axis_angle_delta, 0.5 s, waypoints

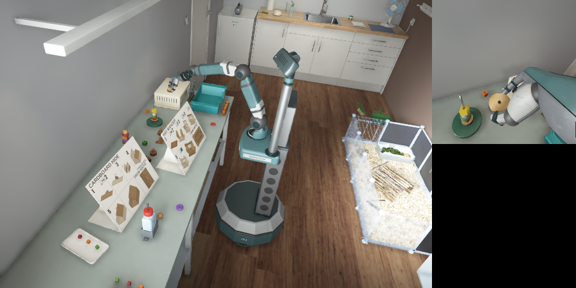R 718 -122 1047, 38 35 -86, 67 -74 0, 27, tips 15 17 124, 15 73 125, 7 45 62. Base. Camera 21 1747 2074, 14 -79 -60, -97 -23 8

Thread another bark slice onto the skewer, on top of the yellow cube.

position: -0.1 0.0 0.1; rotation: 0.54 -0.53 0.65 0.2; gripper: 1.2; thumb: 0.1 1.4 -0.2; index: 0.1 -1.3 -0.2; middle: 0.0 0.0 0.0
base: 2.1 0.0 -0.1
